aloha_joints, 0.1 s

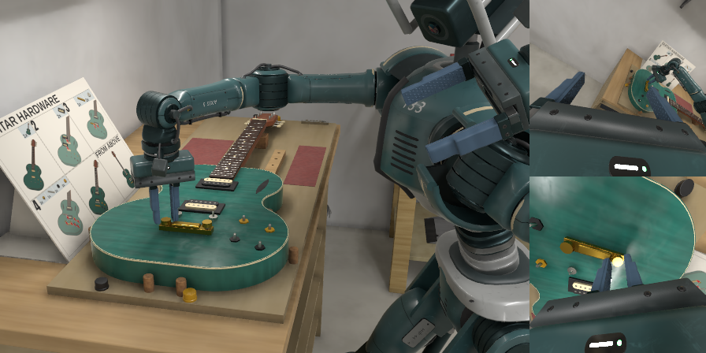R joints 88 7 -84 61 -94 94 -57, 554 -18 102, 0 0 -100, 93 36 0, 24. L joints 116 118 -25 138 128 -95 -134, 180 348 411, 89 -7 -46, 5 -97 24, 110. Torso joints 382. Base. Camera 357 994 616, 1 -92 -39, -100 -1 1
[2.023, 2.054, -0.442, 2.416, 2.230, -1.654, -2.331, 1.00, 1.541, 0.122, -1.471, 1.064, -1.646, 1.640, -1.001, 0.21, 0.382, 0.000, 0.000, 0.000]

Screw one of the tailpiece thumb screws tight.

[2.023, 2.054, -0.442, 2.416, 2.230, -1.654, -2.331, 1.00, 1.546, 0.124, -1.480, 1.065, -1.637, 1.633, -1.480, 0.21, 0.382, 0.000, 0.000, 0.000]
